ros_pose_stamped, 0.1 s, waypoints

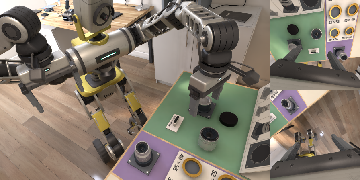R 316 -252 1055, 0 0 -100, 0 -100 0, 110. L 554 82 980, 0 0 -100, 1 -100 0, 90. Base. Camera 751 -255 1376, -65 37 -66, 58 81 -12
right_pose: {position: {x: 0.3156, y: -0.2518, z: 1.0552}, orientation: {x: -1.000, y: 0.000, z: 0.000, w: 0.001}}
right_gripper: {position: 0.1100}
left_pose: {position: {x: 0.5541, y: 0.0823, z: 0.9803}, orientation: {x: 1.000, y: 0.005, z: -0.002, w: 0.001}}
left_gripper: {position: 0.0900}
base: {forward: 0.0000, left: 0.0000, turn_left: 0.000}

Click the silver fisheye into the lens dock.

right_pose: {position: {x: 0.3154, y: -0.2515, z: 1.0552}, orientation: {x: -1.000, y: 0.000, z: 0.000, w: 0.001}}
left_pose: {position: {x: 0.5751, y: 0.0728, z: 0.9399}, orientation: {x: 1.000, y: 0.000, z: 0.001, w: 0.000}}
base: {forward: 0.0005, left: -0.0001, turn_left: 0.000}
